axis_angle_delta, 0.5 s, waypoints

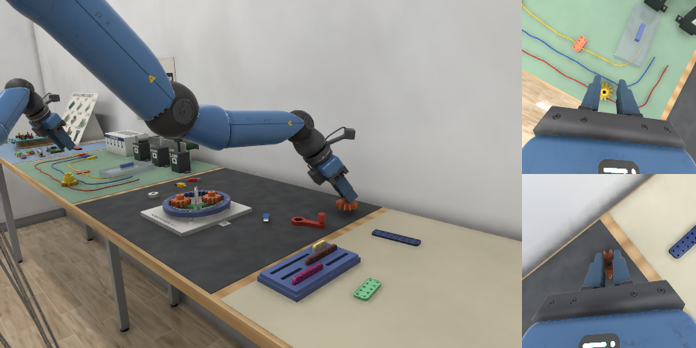R 722 -399 51, 48 -35 -81, -59 -81 0, 19. L 460 512 138, 53 12 -84, 23 -97 0, 30. Base. Camera -119 -811 360, 75 61 -26, 63 -78 -4

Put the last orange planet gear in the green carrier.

right position: -4.5 5.4 5.6; rotation: 0.02 -0.03 1.00 5.6; gripper: 0.0
left position: 0.0 0.0 0.0
base: 0.0 0.0 0.0
